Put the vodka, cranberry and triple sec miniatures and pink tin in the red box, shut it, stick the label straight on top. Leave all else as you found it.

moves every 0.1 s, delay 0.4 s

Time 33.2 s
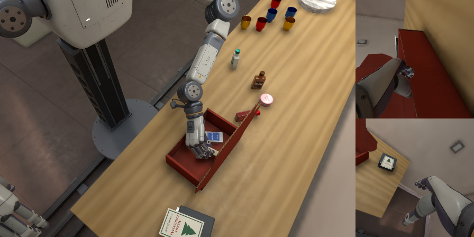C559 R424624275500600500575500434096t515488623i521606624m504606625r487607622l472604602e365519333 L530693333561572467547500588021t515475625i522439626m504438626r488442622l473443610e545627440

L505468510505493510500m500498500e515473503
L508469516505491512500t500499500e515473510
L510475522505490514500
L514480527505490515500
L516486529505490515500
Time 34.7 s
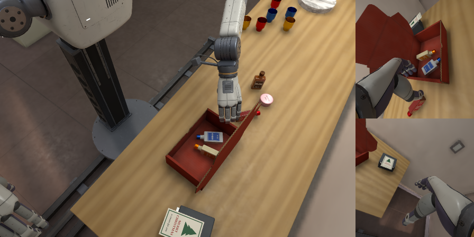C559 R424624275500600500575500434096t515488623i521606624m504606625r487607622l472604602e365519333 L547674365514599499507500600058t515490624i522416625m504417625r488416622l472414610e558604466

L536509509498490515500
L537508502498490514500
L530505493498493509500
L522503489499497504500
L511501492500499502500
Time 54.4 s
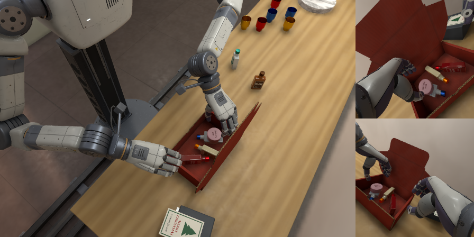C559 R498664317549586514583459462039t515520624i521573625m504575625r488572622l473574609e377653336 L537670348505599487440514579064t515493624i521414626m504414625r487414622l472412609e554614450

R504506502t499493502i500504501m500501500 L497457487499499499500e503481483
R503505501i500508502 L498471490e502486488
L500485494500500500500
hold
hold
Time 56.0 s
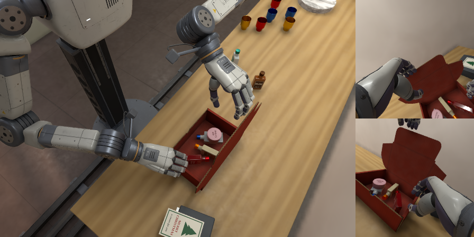C559 R504676319549586513583459463030t515525625i521569625m504570625r488570622l472572609e381656340 L537625334513595472432530567053t515486624i521418626m504419625r488419622l472417609e555600438

Rt498495501 L502528499t500497500i500506500m500505500r500506500l500505500
Rt498494501 L502524499t500497500i500506500m500505500r500506500l500505500
Rt498493501 L501514500496500496500t500496500i500506500m500505500r500506500l500505500
Rt497492502 L500506500494500492500t500496500i500506500m500505500r500506500l500505500
Rt497492502 L500502500495500494500t500496500i500506500m500505500r500506500l500505500
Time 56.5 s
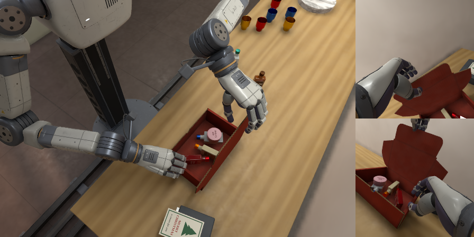C559 R503678319549586513583459463026t516529624i521569625m504570625r488570622l472572609e380656340 L544629325513595471432530567038t515480624i521427626m504427625r488428622l472425609e554599432

Rt497491502 Lt500496500i500506500m500505500r500506500l500505500
Lt500496500i500506500m500505500r500506500l500505500
R502508500t496490502 Lt500496500i500506500m500505500r500506499l500506500
Rt496489502 Lt500496500i500506500m500506500r500506499l500506500
Rt496489501 Lt500495500i500506500m500506500r500506500l501506500
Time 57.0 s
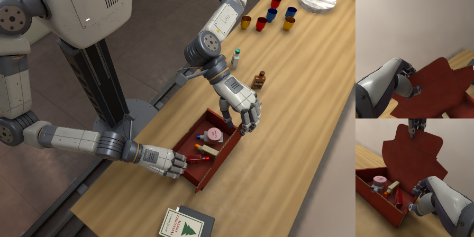C559 R503678319549586513583459463027t516528624i521569625m504570625r488570622l472572609e380656340 L544633325520591465434540564025t515475624i521436626m504435626r488438622l472432609e553604434

Rt496489501 Lt500495500i500507500m500506500l501506500
Rt496488501 Lt500495500m500506499r500503500l500506500
Rt496488501 Lt500495500m500505500l500505500
Lt500498500i500504499m500501500r500504500l500506500
Rt496487501 Lt501488496i500509497m500501499r500504500l500505500
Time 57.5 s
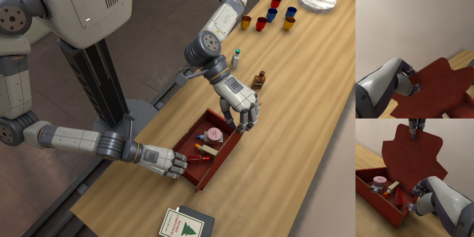C559 R503678319549586513583459463028t516527624i521569625m504570625r488570622l472572609e380656340 L544633325520591465434539564010t515469624i521445626m504444626r487447622l472441609e553605434

Lt502478491i499514494m500504497
Rt495487502 Lt503471487i498516492m500506496
Rt495486502 L501501499500500499500t503473488i498515493
L498501501498500497500i497516493m500504498r501505498l501502499
L494502504495500494500t502474489
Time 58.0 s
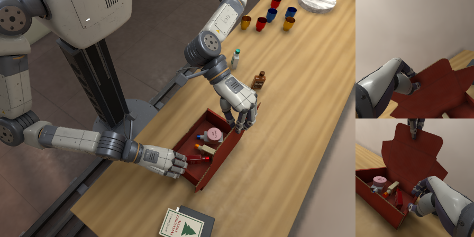C559 R503678319549586513583458463028t516526624i521569625m504570625r488570622l472572609e380656340 L544633325520591465434539564001t516466624i521450626m504449625r487452622l472450610e553605434

Rt495486501 L490503508492500490500e499508506
Rt495485501 L487504510490500487500
L486505511488500486500
L487506510488500485500
L490506508488499485500e495516504
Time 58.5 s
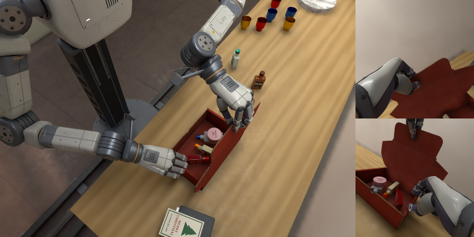C559 R503678319549586513583458463029t515526625i521569625m504570625r488570622l472572609e380656340 L542634326526588461437546562000t516464624i522451625m504451623r487453622l472451609e553606435

Rt495484501 L493506506488499485500e495514502
L494507504488500485500e494515502
Rt495484500 L495507503488500485500e493516501
L496508503488500485500e492515500
Rt495484500 L496509503488500485500e492515499
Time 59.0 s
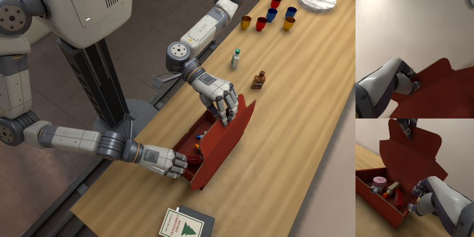C559 R503678319549586513583458463029t515526625i521569625m504570625r488570622l472572609e380656340 L536635332546569444452573549000t516464624i522451625m504452623r488453622l472451609e551614439

L495511503488500484500e491515497
Rt496484501 L495512503487500484500e490515495
L496514503488500485500e489514493
L497517502488499486500e488515492
L499520501488499486500e486516490
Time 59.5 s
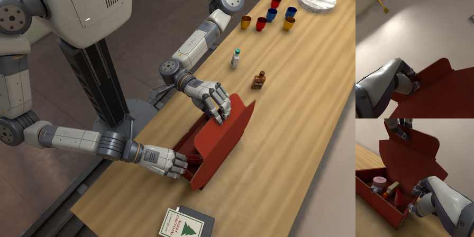C559 R504678319549586513583458463029t515525623i521569625m504570625r488570622l472572609e380656340 L533638334560541431474591531000t516464624i522451625m504451623r487453622l472451609e548621439

Rt496483502 L499523500489500486500i497517492m501504498r501505497
L501522499492500489500
L503521497494500492500
Rt497484502 L503514497
L503508497
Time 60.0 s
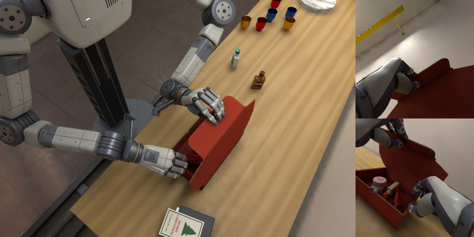C559 R504678319549586513583458463030t515525623i521569625m504570625r488570622l472572609e380656340 L531643336567506426500600508000t516463624i522450626m503451624r487452622l472451609e542629436

hold
Rt497483501
L503504498502500502500t502480492i499512495m500504499r502505498
L502500499506499507500t500493498i500504499m500501500r501502499
L501494499511499513500t500501500i500499500m500499500r500499500l500499500
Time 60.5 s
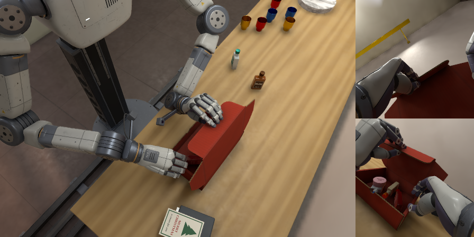C559 R503677319549586513583458463029t515525625i521569625m504570625r488570622l472572609e380656340 L530648336567493426511599500000t515463624i521450625m504451623r487452622l473452609e537634433

L503489498513499515500t500503500i500496501m500497500r499497500l500497500e515487512
Rt496483500 L505487496512500515500t500505500i500493501m500495500r500496499l499495500e515485509
L507487494512500516500t500515500i500481499m500483501r500480500l498478501e513485508
L507487494512500515500t500510500i500480497m500482500r500475500l499479501
L502487498510500512500t500506500i499487498m501482500r501484499
R499508501 L498487502508500510500i499497500m500495500r501496499l501494499
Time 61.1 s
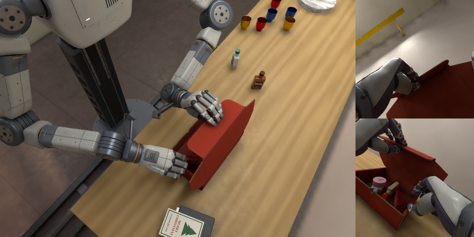C559 R503677319549586513583458463029t515525625i521569625m504570625r488570622l472572609e380656340 L530645336567511427497599512002t515465624i521447626m504448624r487450622l473451609e541631436

R499499501 L495482506508500511500t500499500i500503501m500501501r501503500
R499488499501500501500 L496477511510500513500e511484508
R498475492504501502500 L502475516511501514500e514478514
R496466483508502503500t501504500 L509478519511501514500m500501500e515477520
R494468475512502505500t503513500 L513485516510501516500e513479521
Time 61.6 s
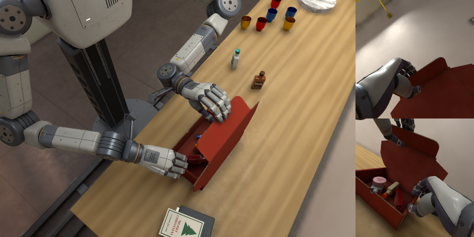C559 R504678319549586513583458463030t515524624i521569625m504570625r488570622l472572609e380656340 L531639336561541432474591531034t515476624i521428625m504427625r487427621l472429609e546624440

R494474469515502507500t503514500 L515493510510502517500e511481520
R496477465517502507500 L516497506510502516500e509481517
R499478464517502507500 L516498506510502516500e508481516
R503479465517503508500 L516498507510501517500e507481515
R508480466517503508500 L516499507510501517500e506482514
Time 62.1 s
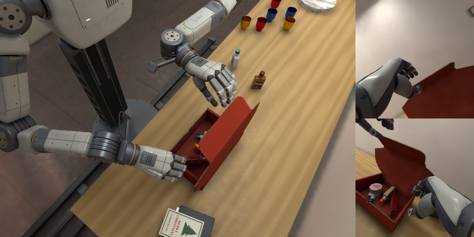C559 R501665313545587522584467457039t513515625i521569625m504570625r488570622l472572609e382652332 L533629344546567442453574548030t515475624i521431625m504430625r488430622l472428609e553614448

R515482469516502507500 L517500507509501517500e505483514
R521484472515502507500 L519501507510501517500
R523490482511502505500 L520502508510501517500
R521496492506501503500 L520504508509500517500
R513499498 L522506510509500517500
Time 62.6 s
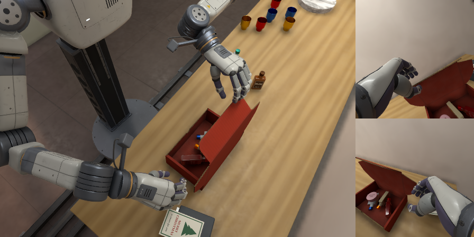C559 R501653295535581547585494447031t515524625i521569625m504570625r488570622l472572609e392642317 L541629348521587456436546561030t515475624i521431625m504430625r488430622l472428609e558604457

L525508511508500518500
R500500500500501500500 L529512513504500518500
L532516514500500518500
L533519515495501517500
L530521514490501516500e495510524
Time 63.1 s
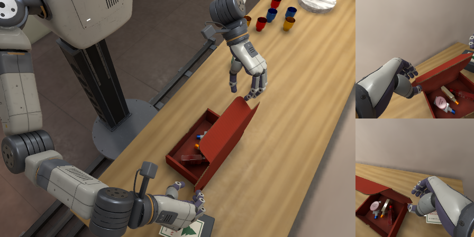C559 R511648287530574560583511446030t515524625i521569625m504570625r488570622l472572609e408636311 L551631352491596472427513567030t515475624i521431625m504430625r488430622l472428609e559597463

L525520512488502515500
L522519510488502514500
L519518507490501510500
L515517505493501506500
L508510503497501503500
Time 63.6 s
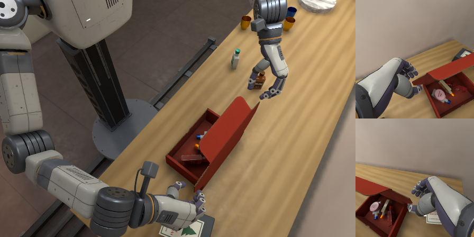C559 R511648287530574560583511445030t515524625i521569625m504570625r488570622l472572609e408636311 L566639359460587470428491569030t515475624i521431625m504430625r488430622l472428609e558600473

L502504501
hold
hold
hold
hold
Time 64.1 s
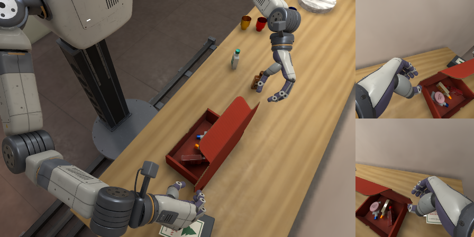C559 R511648287530574560583511445030t515524625i521569625m504570625r488570622l472572609e408636311 L575647362446574460432490572030t515475624i521431625m504430625r488430622l472428609e556607477

R504502506500500499500t500507500i500495500m500496501r500495500l500495500 L494503496499499499500t500496500i500505500m500505500r500506500l500506500
R507505512499500498500 L488506492498498499500
R511511515t500506499i500494500m500495500r500494500l500495500 L485512487t500496500i500505500m500505500r500506500
R514515515t500506500i500494500m500494500r500494500l500495500 L486517483t500496500i500505500m500505500r500506500l501505500
R514515513t500505500i500494500m500494500r500494500l500495500 L489517483i500505500m500505500r500506500l501505500
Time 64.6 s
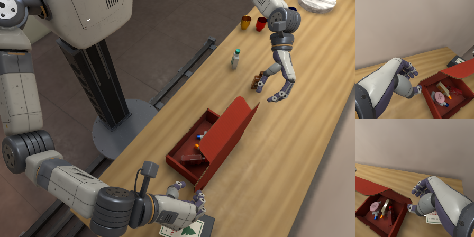C559 R511648288531574560583510445030t515524625i521569626m504569625r488570622l472572609e408636311 L574647362446574459432490572029t515475624i521431625m504431625r488430622l472428609e556607477

R511513509t500504500i500494500m500495500r500494500l500495500 L493513487500499499500t500497500i500505500m500505500r500506500l500505500
R506507505t500506500i500494500m500494500r500494500l500495500 L496507494t500496500i500505500m500505500r500506500l500504500
Rt500506500i500494500m500494500r500494500l500495500 L498502499500500500500i500505500m500505500r500506500l500504500
Rt500505500i500494500m500494500r500494500l500495500 Lt499496500i500506500m500505500r500506499l500505500
Rt500505499i500497499m500494499l500495500 Lt499496500i500506500m500506500l500504500
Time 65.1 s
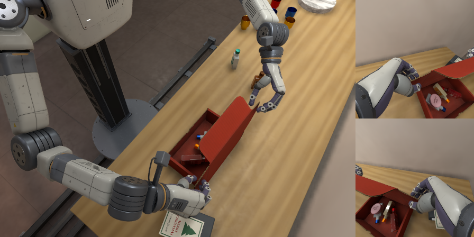C559 R518654295532574560583509445011t515534625i521559626m504561626r488560622l472563609e411640315 L568654354447573457430491571015t515469624i521440625m504439625r488441622l473438609e555610473

Rt501510497i500495498m500498499r500495499l500493500 Lt500496500m500505500r500501499l500505500
Rt502520493i499492496m500498498r500497499l500494500 Lt500495500
Rt503526489i499488495m500496497r501496498 L500500500t501495498i499504498l500506500
R500500500500501500500 Lt501487495i499508496m500504497r500501500
R499500501500504499500t503525489i499487495m501494497r501495498l500498500 L499500501500496500500t502479491i499513494m501506496r500502499
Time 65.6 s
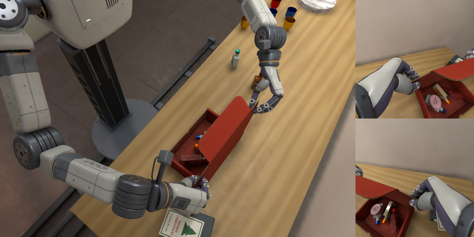C559 R519655296532574560583509445000t515538625i521553626m504553626r487553622l472556609e412641315 L567655354448574457430492571002t515464624i521447626m504447626r488448622l472444609e555611472

R498500502500509499500r501496498l500499500 L498500502500491500500t502479491i499513495
R496500504501514500500 L496500503500487500500m501507497r500502499
R495500504501517500500 L494500503499483501500
R495500505501519499500 L493501503499481501500
R496500506501519499500 L493501503499481501500m500507496
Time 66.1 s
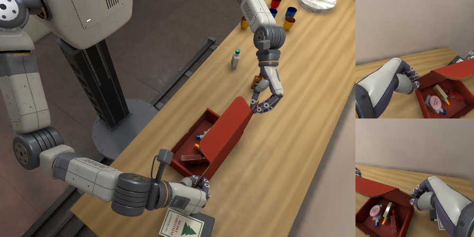C559 R519655296535574558581508442000t515540625i522553626m504554625r487553622l472550609e411641316 L567655354450574455427492568000t515462624i522449625m504448625r488448621l472451609e555611473

R497501506501517500500 L493501502499483501500
R497501506501516500500 L493501502500484501500e494513499
R497501508501517500500 L492501501500483501500e494514496
R497501509501518500500 L491501501499481501500e494516493
R498501509501518500500 L490501500499482501500
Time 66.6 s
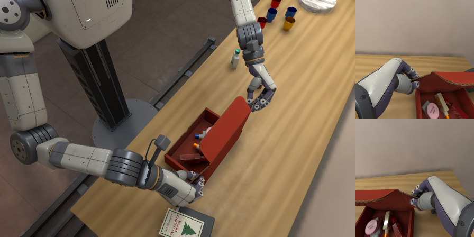C559 R517655297552573545558508419000t515540625i522552626m505554625r488554623l472550609e404647322 L565655355466573441410492542000t515462624i522450625m505448625r487447621l472451609e553614477

R499501508501516499500 L491501499499484501500
R499501509502517499500 L491501499499483501500
R499501510502518500500 L489501499499482501500
R500502510501517500500 L489501498499483501500
R501502510501516500500 L489501497500484502500
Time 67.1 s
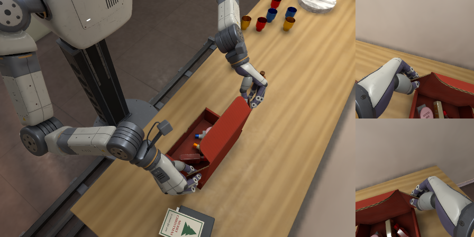C559 R515655300564572526530508405000t515541625i522553626m505554625r488554622l472550609e404654331 L562655356486572432401492512000t514462624i522450625m504448625r487447621l472451609e550622475

R502502511501516500500e513505518 L489502496500484502500e493513474
R503502512501516499500e512502510 L488502494499483501500e492512472
R503502512502516499500i498486494m500495498r500495498e513500506 L488502493499483501500
R504502513501516499500e516501510 L487502493500485501500
R504503514499514498500 L486503494498487499500
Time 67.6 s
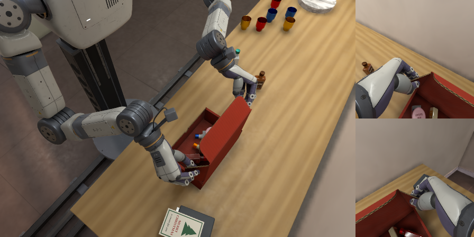C559 R515655304570571506499509400000t515541625i522553626m505554625r488554622l472550609e410660343 L558655356507571430402490481000t515461623i522449626m504448625r487447621l472451609e546630467

R501506517497510495500 L483506496495490496500t503480492i498514494r501502499
R495510518494505490500 L481510501492494491500m500506497r500501500
R490514518490501487500 L479514506490498487500e477525512
R488518518488499486500 L479517508489501486500e469531521
R488521517488499486500 L481520508489502485500t500481492e467531523
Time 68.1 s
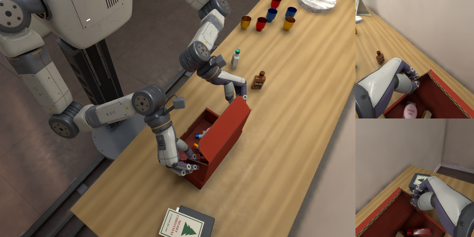C559 R515656309572568485471509405000t516541624i522555626m504554625r487551621l472550609e416661349 L554656354528568432412490454000t516461623i522447626m504448625r488450620l472451609e541637453

R489523515489499487500 L483522508490501486500e469525521
R490523513490498489500t501522490 L486523507492501487500e471520518
R492522509492498492500 L490521506494501489500e476515515
R494519506494499494500 L493518504496501492500e484510511
R498513503497499497500 L496513501
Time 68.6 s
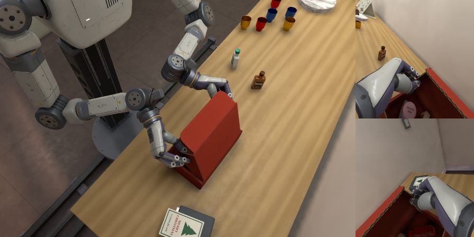C559 R509661316584544469467497406000t516542624i522556627m504554625r487551621l472550609e400666359 L545661360545544422413502451000t518461624i524446626m504449625r488450620l472451609e528649460

R501508501
Lt499481492i496517492
hold
L500504497t498485495i495513495m500503499
L500502496t498494498i494504499m500499500
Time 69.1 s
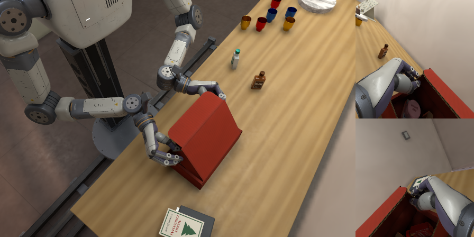C559 R505667319589528465466489406000t516541624i522555627m504554625r487550621l472550609e390666364 L542667363551528419414510450000t518461624i524447626m504449625r488450620l472451609e518656467

L500503495501501500500t498500500i498498501m500497501r500499500l500499500
Rt500523490i498482493r500499500 L501504497t499503500i500496500m500496500r500496500l500496500
L499503500502501501500t499505499i501493500m500495500r500494500l499495500
L494503508504502502500t498517500i501482498m500483500r500484501l499480501
L488503517506504503500t498527500i497468496m500474500r500471501l499473501
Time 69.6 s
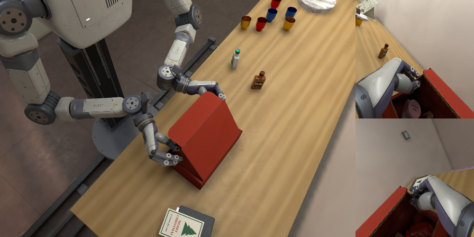C559 R505667319589528465466489406000t516541624i522555627m504554625r487550621l472550609e389666364 L542667363551528419414510450000t518462624i525446627m504449625r488450620l472451609e518656467

L486502528508505504500t498524501i498475499m500478501r500475501l499472501e506492530
L487500535508507503500i496486500m500482500l501483499e509487537
Rt497523490i495482492r501498499 L490495535509511500500i498498501r500491500l502493499e515479541
L493488529510514498500i498501500l502495499
L494480517511516497500
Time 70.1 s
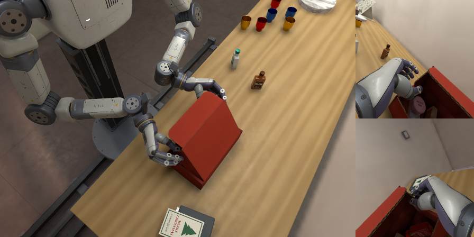C559 R505668318589528465466490406000t518541625i525555627m504553625r487550621l472550609e389666364 L538669368546535418412510454045t516483624i524420625m504427625r487427622l471426611e518656471

Rt496525489i492482491m500499499 L493475503511516497500
L494473491510516497500
L495475485510516497500e521482495
Ri498483493m500498500 L496476481511516497500e523482489
R500504499 L496478478511516497500
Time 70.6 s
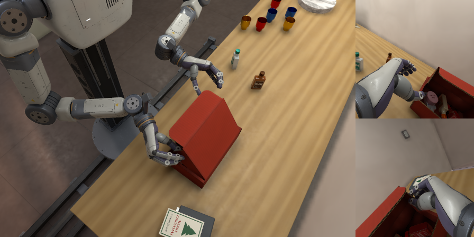C559 R505668319589529465466490406000t519539625i528553626m504551624r488549621l472550609e390666364 L533663382528549418404518478064t515493625i521414625m504414625r487414622l473411609e526644490

L496480476510516497500
Ri496482491 L496480475510516497500
L496481475511516497500
L496482474511516497500
Rt498524489i502485494 L496485473511516498500e519480473
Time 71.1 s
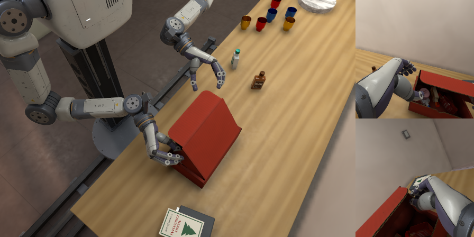C559 R505668319589528465467490406000t517540625i524554626m504552625r488549621l472550609e390666364 L529651373508564424404525512064t515493625i521414625m504414625r487414622l473411609e537635487

L496486471510516498500e519478471
L496488471510516497500
L495490470511516497500
L495493469511516498500
L494498469510516498500
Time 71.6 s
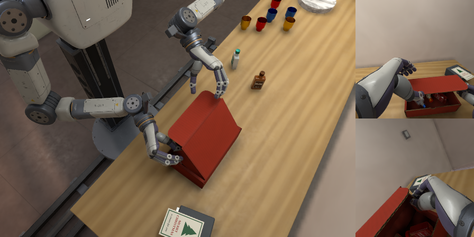C559 R506668319589528465467489406000t516540625i518554625m504553625r488549621l472550609e390666364 L526642360491578438414525544064t515493625i521414625m504414625r487414622l473411609e547626475

L494508470509514497500
L494518472508512497500
Rt496523490i500483493m500498499r500498499 L495524483505507499500e497502484
L497526495e496507498
L498525501e496511504
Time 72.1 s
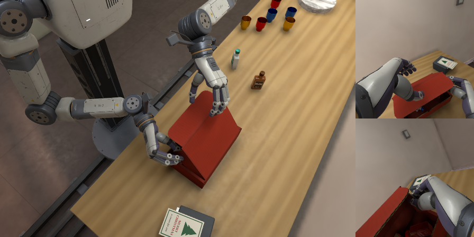C559 R505668319589529465467490406000t516541625i520554626m504553625r488549621l472550609e390666364 L522639344480589459433518572064t515493625i521414625m504414625r487414622l473411609e554616457

L500521502
L500514500
hold
hold
Lt499501499
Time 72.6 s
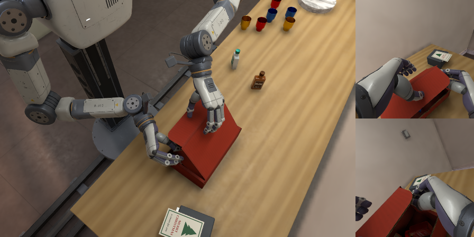C559 R505668319589529465467490406000t516540625i521554626m504553625r488549621l472550609e390666364 L520651339478591466440514578063t516492625i521414625m504414625r487414622l473411609e552618450

Rt496518493i499488495m500499500 Lt498501499
R500501500t498506498i499496499r500499500
R498501500t500499500i500501500m500501500r500501500l500501500 Lt498501500
R492503503498497502500t500497500i500503500m500503500r500504500l500504500
R484505506495495504500t499496500i500505500m500506500r500506500l500505500
R477506507492493506500t499486499i500516499m500514500r500516501l499519500
R475507505490491507500t498485498i500513499l500517500e465487483
